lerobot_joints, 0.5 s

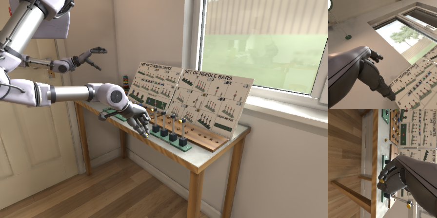R joints -44 21 127 12 -40 -53, 271 -350 64, 36 -46 -81, 59 79 -18, 7, tips 15 37 124, 22 59 125, 5 59 124, -12 43 56, -28 40 51. L joints -58 15 135 1 29 -1, 289 257 298, 92 -15 -37, -34 20 -92, 96, tips 15 12 123, 26 -105 124, 5 -106 125, -16 -106 122, -40 -102 103. Torso joints 621. Base. Camera -29 -967 434, 50 79 -35, 85 -53 1
{"right_j1.pos": -43.8, "right_j2.pos": 21.2, "right_j3.pos": 126.9, "right_j4.pos": 12.1, "right_j5.pos": -40.4, "right_j6.pos": -53.0, "right_grip.pos": 8, "right_thumb_x.pos": 14.8, "right_thumb_y.pos": 36.7, "right_thumb_z.pos": 123.7, "right_index_x.pos": 21.5, "right_index_y.pos": 59.3, "right_index_z.pos": 125.0, "right_middle_x.pos": 5.0, "right_middle_y.pos": 59.1, "right_middle_z.pos": 124.4, "right_ring_x.pos": -11.8, "right_ring_y.pos": 42.7, "right_ring_z.pos": 55.9, "right_little_x.pos": -27.7, "right_little_y.pos": 40.0, "right_little_z.pos": 50.8, "left_j1.pos": -57.6, "left_j2.pos": 14.8, "left_j3.pos": 135.0, "left_j4.pos": 0.7, "left_j5.pos": 28.5, "left_j6.pos": -0.6, "left_grip.pos": 100, "left_thumb_x.pos": 15.0, "left_thumb_y.pos": 12.0, "left_thumb_z.pos": 123.1, "left_index_x.pos": 25.9, "left_index_y.pos": -105.5, "left_index_z.pos": 124.4, "left_middle_x.pos": 5.0, "left_middle_y.pos": -106.2, "left_middle_z.pos": 125.3, "left_ring_x.pos": -16.1, "left_ring_y.pos": -106.3, "left_ring_z.pos": 121.7, "left_little_x.pos": -39.7, "left_little_y.pos": -102.0, "left_little_z.pos": 103.2, "t1.pos": 621.1, "forward.pos": 0.0, "left.pos": 0.0, "turn_left.pos": 0.0}

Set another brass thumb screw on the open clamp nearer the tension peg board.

{"right_j1.pos": -50.5, "right_j2.pos": 33.6, "right_j3.pos": 117.0, "right_j4.pos": 4.2, "right_j5.pos": -3.0, "right_j6.pos": -68.1, "right_grip.pos": 0, "right_thumb_x.pos": 15.7, "right_thumb_y.pos": 46.4, "right_thumb_z.pos": 120.7, "right_index_x.pos": 21.6, "right_index_y.pos": 54.2, "right_index_z.pos": 123.0, "right_middle_x.pos": 5.0, "right_middle_y.pos": 54.9, "right_middle_z.pos": 122.1, "right_ring_x.pos": -11.6, "right_ring_y.pos": 42.8, "right_ring_z.pos": 55.8, "right_little_x.pos": -27.5, "right_little_y.pos": 40.1, "right_little_z.pos": 50.7, "left_j1.pos": -57.7, "left_j2.pos": 14.7, "left_j3.pos": 135.0, "left_j4.pos": 0.8, "left_j5.pos": 28.5, "left_j6.pos": -0.8, "left_grip.pos": 100, "left_thumb_x.pos": 15.0, "left_thumb_y.pos": 11.9, "left_thumb_z.pos": 123.1, "left_index_x.pos": 25.9, "left_index_y.pos": -105.4, "left_index_z.pos": 124.4, "left_middle_x.pos": 5.0, "left_middle_y.pos": -106.2, "left_middle_z.pos": 125.3, "left_ring_x.pos": -16.1, "left_ring_y.pos": -106.3, "left_ring_z.pos": 121.7, "left_little_x.pos": -39.7, "left_little_y.pos": -102.0, "left_little_z.pos": 103.2, "t1.pos": 621.2, "forward.pos": 0.0, "left.pos": 0.0, "turn_left.pos": 0.0}
